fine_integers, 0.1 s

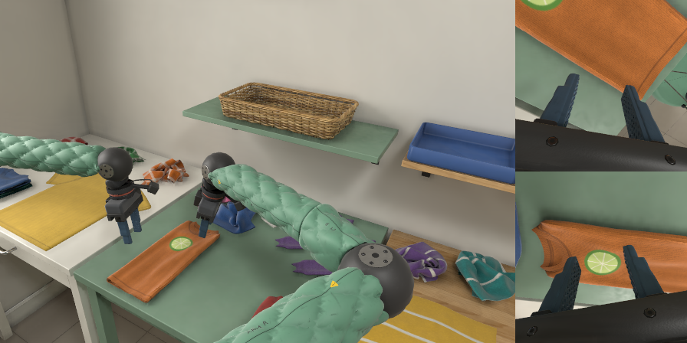R 772 15 906, 1 25 -97, -94 -34 -10, 48. L 637 165 908, 0 -13 -99, -94 -35 5, 48. Base. Camera 61 -545 1558, 77 43 -46, 50 -87 3
77219,1532,90611,-23976,16688,2008,4832,63686,16471,90803,24920,-17277,1136,4823,0,0,0

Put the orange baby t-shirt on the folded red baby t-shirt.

74891,2552,89842,-23022,18424,2063,4832,65994,17111,89943,23549,-18743,1579,4823,0,-6,-1
